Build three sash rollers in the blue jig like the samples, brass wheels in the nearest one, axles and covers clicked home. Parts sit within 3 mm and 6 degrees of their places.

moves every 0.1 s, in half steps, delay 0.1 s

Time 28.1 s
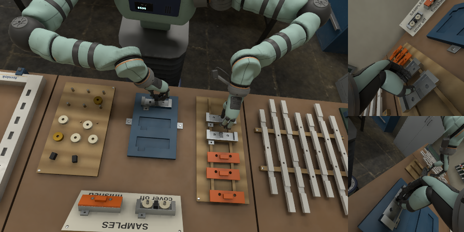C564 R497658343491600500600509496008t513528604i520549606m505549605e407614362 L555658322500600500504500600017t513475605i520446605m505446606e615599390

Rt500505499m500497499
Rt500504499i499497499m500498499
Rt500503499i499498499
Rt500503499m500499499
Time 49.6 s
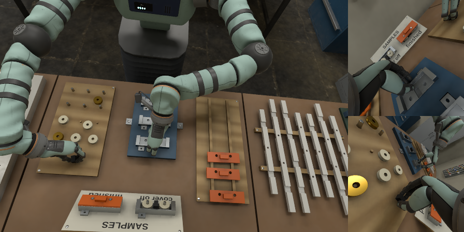C564 R435664287504597478598500518011t513527604i520550605m505551605e407620363 L495662299497600502512498599011t512472605i519449605m505450605e568611353

Rt500506498i499496499m500497499 L502492502
Rt500507498i499495499m500496498
hold
hold
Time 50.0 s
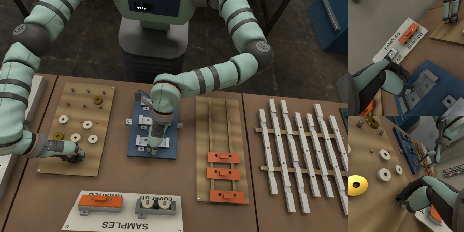C564 R435664287504598478598500518009t513528604i520549605m506550605e407620363 L495660299497600503512498599016t512475605i519446605m505446606e568610353

hold
R502496508
R504496508
R504496508
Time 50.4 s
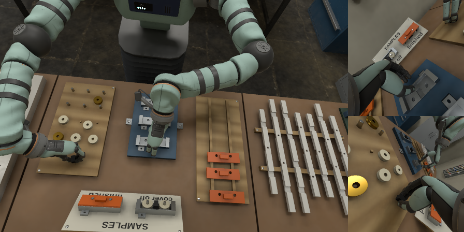C564 R435664288504598478598500519009t513528604i520548605m506549604e406620363 L495660299497600503512498599017t512475605i519446605m505446606e568610353

hold
hold
R502486504 L524488499500498500500t500502500i501498500m500498500e514490504
R506474506 L550482495t500505500i501495500m500495500
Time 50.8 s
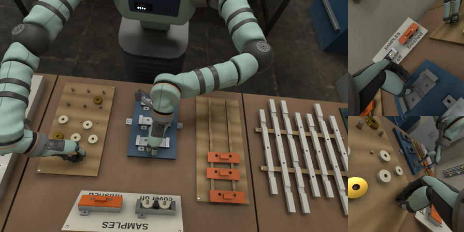C564 R435664288504598478598500518008t513528604i520548605m506549604e405621363 L495660299497600503512498599017t512475605i519446605m505446606e568610353

R530466513500504502500 L578486494498496500500
R556466521500506502500 L600492492498496498500i500497500
R581474528500508504500e488496504 L610496489500494498500
R601488532500512504500e498496500 L610496489500494498500
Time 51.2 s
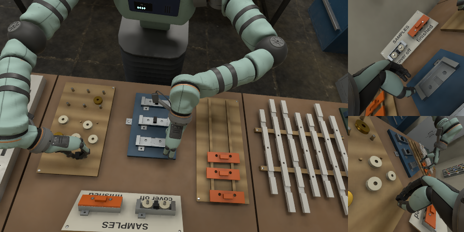C564 R439659289503598478599501517009t513528604i520548605m506549604e403619364 L508658298497600502510499600025t512479605i520442605m505442606e580608358

R607496535500512502500 L610498489498494498500
R609496535500512502500 L610496489498494498500
R611498535500512504500 L608498489500494498500
R609496533498514504500 L602498488500494498500
